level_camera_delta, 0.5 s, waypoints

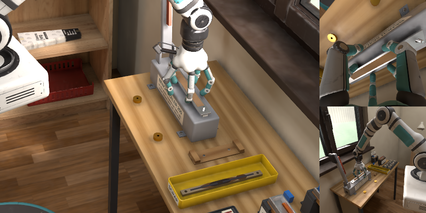R 150 955 1260, 0 100 1, 92 0 39, 82, tips 0 -49 146, 47 -16 146, 29 40 146, -29 40 146, -47 -17 146. Base. Camera 1051, 5 63 77, 100 -7 0

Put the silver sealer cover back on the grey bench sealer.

R499486501500500500503t500499500i501501500m501502500r499501500l499501500 B500500500
